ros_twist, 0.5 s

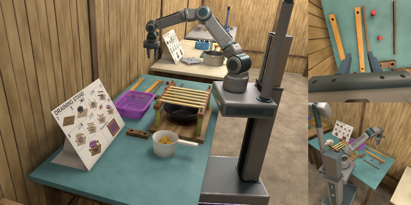R 584 -318 251, -6 -16 -98, -94 34 0, 40. Base. Camera 552 1534 771, 0 -90 -43, -100 -2 4

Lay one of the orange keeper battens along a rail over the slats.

twist: {linear: {x: 0.000, y: 0.000, z: -0.193}, angular: {x: 0.00, y: 0.00, z: 0.00}}
gripper: {position: 0.040}
cmd_vel: {linear: {x: 0.000, y: 0.000}, angular: {z: 0.000}}
